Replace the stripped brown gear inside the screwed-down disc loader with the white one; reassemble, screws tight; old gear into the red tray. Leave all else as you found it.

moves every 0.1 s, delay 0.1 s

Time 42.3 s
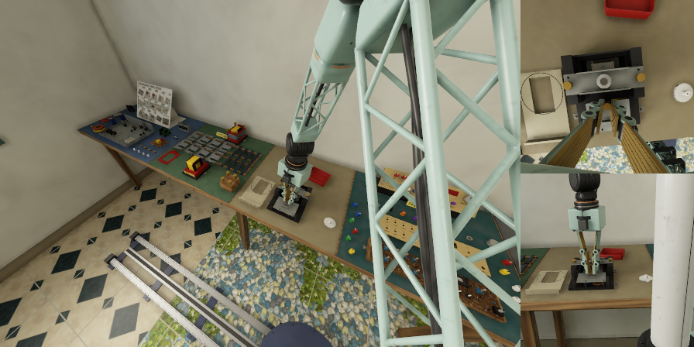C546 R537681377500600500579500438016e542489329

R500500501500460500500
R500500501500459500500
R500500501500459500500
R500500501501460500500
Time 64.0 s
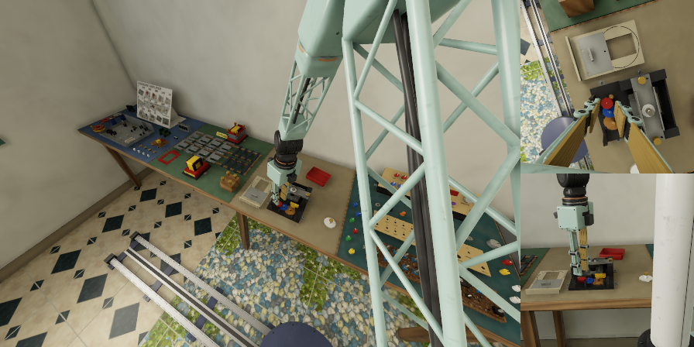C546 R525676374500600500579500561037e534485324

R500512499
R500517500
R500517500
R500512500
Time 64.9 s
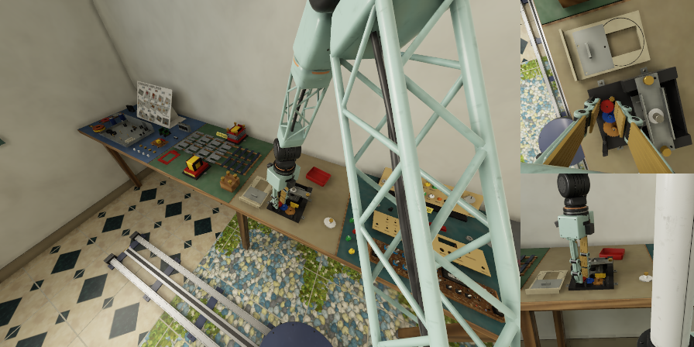C546 R525684374500600500579500561037e533491329

hold
hold
hold
hold
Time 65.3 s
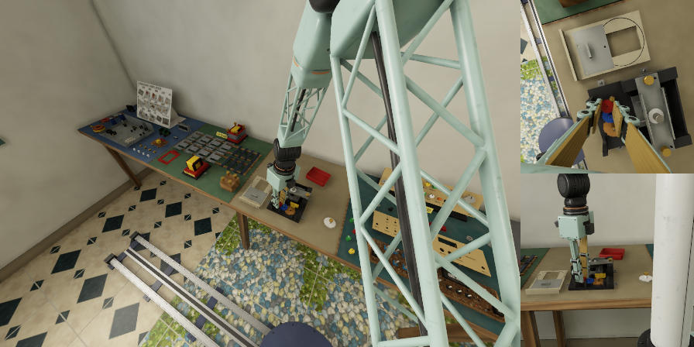C546 R525684374500600500579500561028e533491329

R500500500500500500493
R500500500500500500504
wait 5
R500489500
R501477500
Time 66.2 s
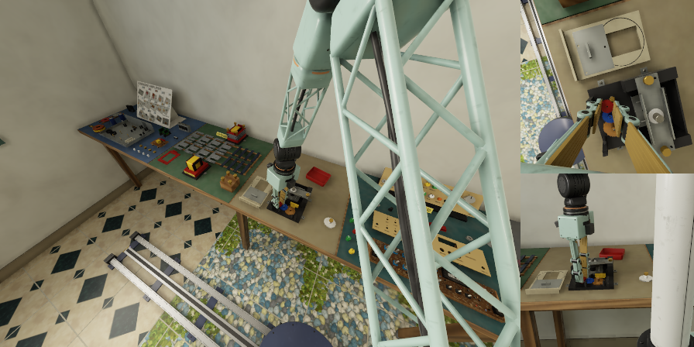C546 R525684374500600500579500561028e533491329

R504467500
R510465500
R522470499
R533479499
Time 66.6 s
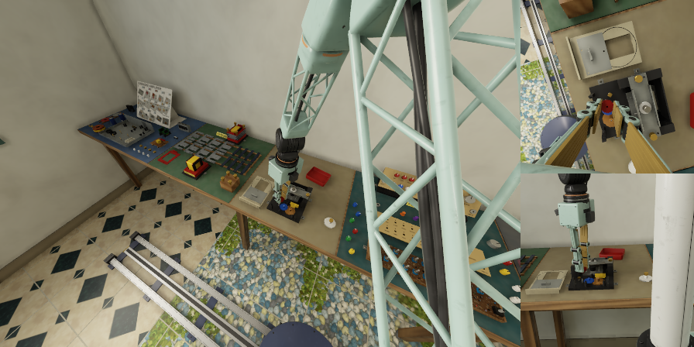C546 R527672374500600501579500561028e536482321

R543490500
R549497499
R553500499
R553501499
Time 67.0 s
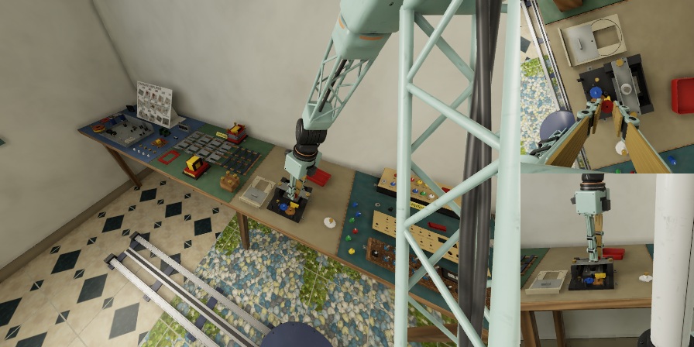C546 R545666374498600500579501562028e549477317

R549506499
R543514499
R533522499
R523528499
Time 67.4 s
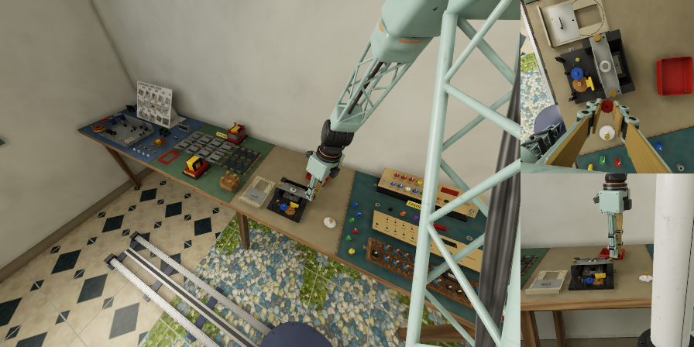C546 R566668373498600500579502561028e563479319

R514533500
R507534500
R502527500
R500518500
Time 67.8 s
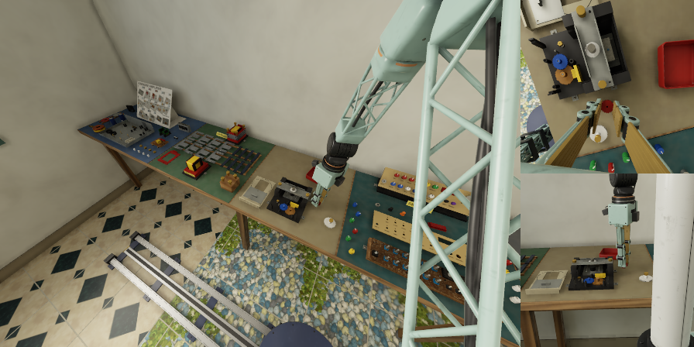C546 R573682373499600500579501561028e568488328

R500510500
R500505500500500499510
R500501499500501500509
hold
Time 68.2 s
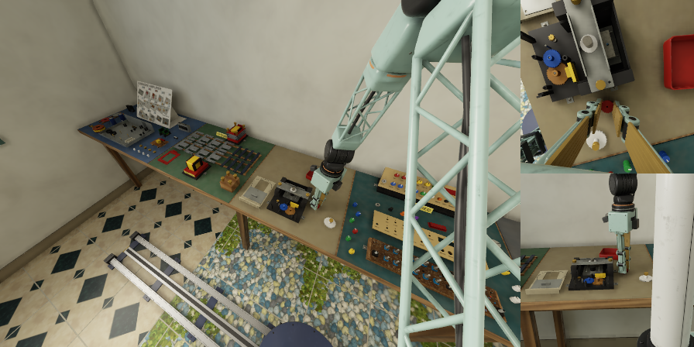C546 R574687373500600500579500561028e568492332

R500500500500500500500
hold
hold
hold
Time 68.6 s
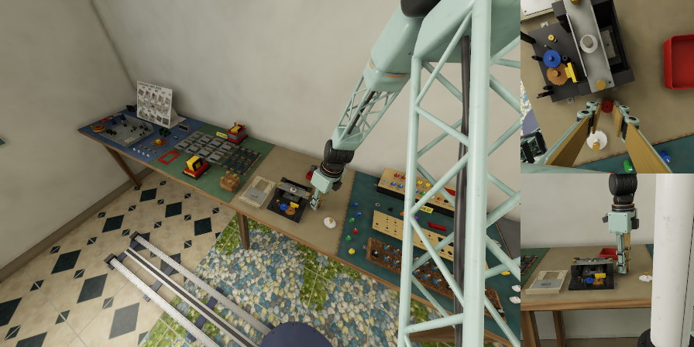C546 R574687373500600500579500561029e568492332

hold
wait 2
R500496500
R500491500
R498480499
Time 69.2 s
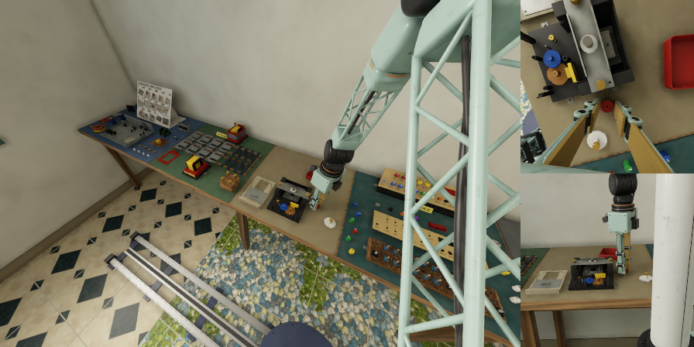C546 R573687373500600500579500561037e568492331

R494472499
R487468499500499500500
R479472500500497500484
R471480499499492500500
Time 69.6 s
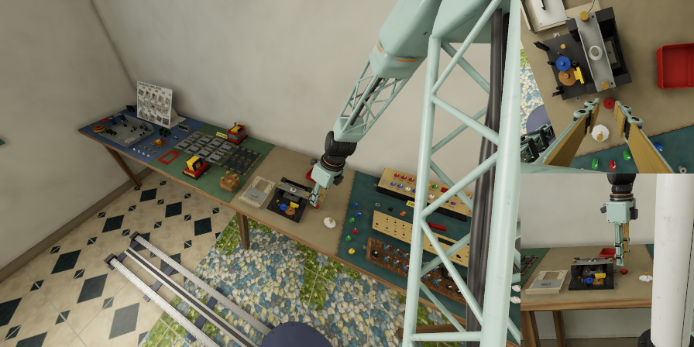C546 R571676373500600501579499561037e565484324

R465488498499487500500
R458495498499485500500
R453499497500485501500
R452502498500485501500
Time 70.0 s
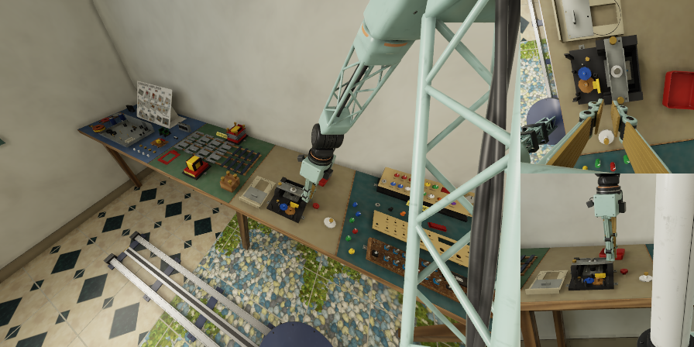C546 R555669372501600500567499574021e554479319

R455503497499486501500
R462508498499488501500
R473515499500492502500
R483524499500496502500
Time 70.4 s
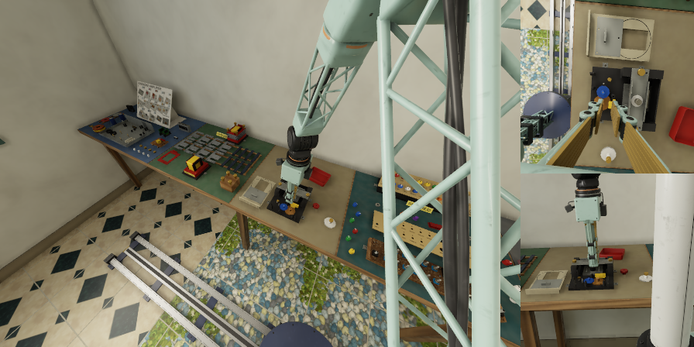C546 R536671371502600500551499586021e541480320

R490528499
R496525500
R500518500
R500509500
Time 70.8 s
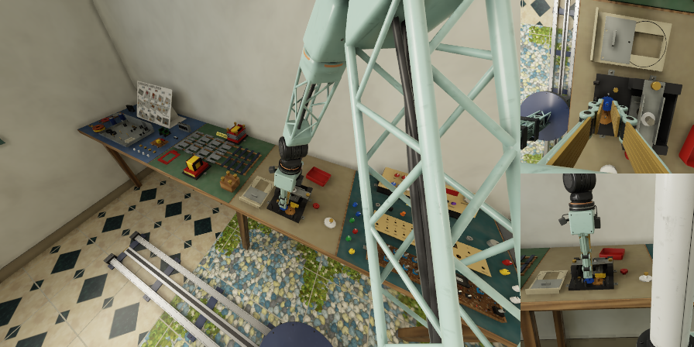C546 R531682370501600499547500588021e537488327

R500505500
hold
hold
hold
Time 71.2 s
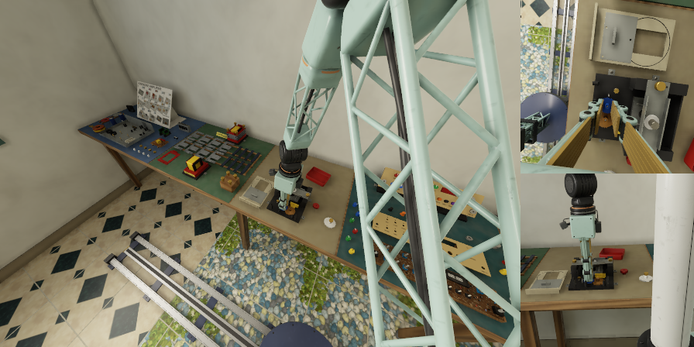C546 R531685371500600500548500588021e537490329

R500500500500500500487
hold
hold
hold
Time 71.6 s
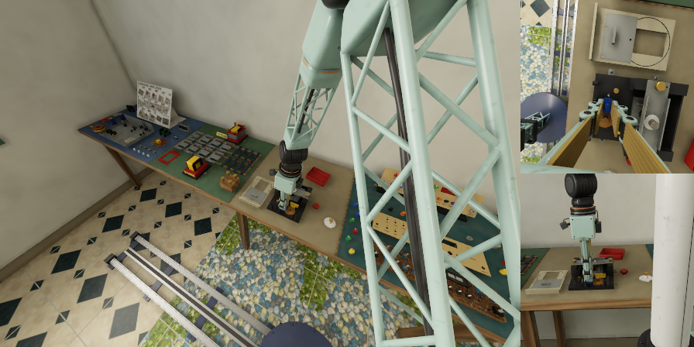C546 R531685371500600500548500588018e537490329

hold
hold
R500500500500500500496
R500500500500500500504
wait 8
R500489500
R501478499
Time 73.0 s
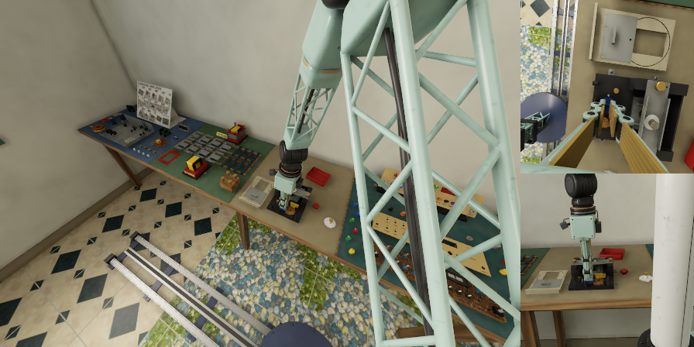C546 R531685371500600500548500588011e537490329

R504473496
R508476492
R517484483
R525492476
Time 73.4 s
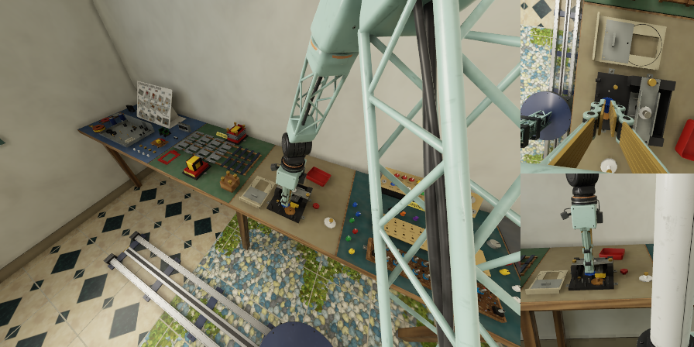C546 R533674369500600501547499588011e539482321

R532498470
R535500466
R534505467
R531510470
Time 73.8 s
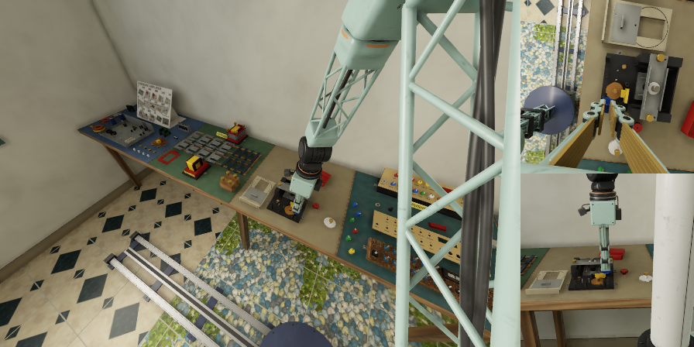C546 R546672356499600501547499588011e549476316

R524518476
R517524483
R509527491499500499500
R504525496
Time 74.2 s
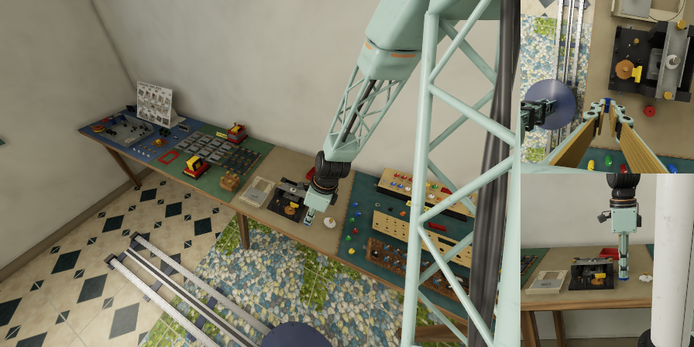C546 R557680346500600501548500588011e557480320

R501517499
R500508500500500500510
R500502500
hold
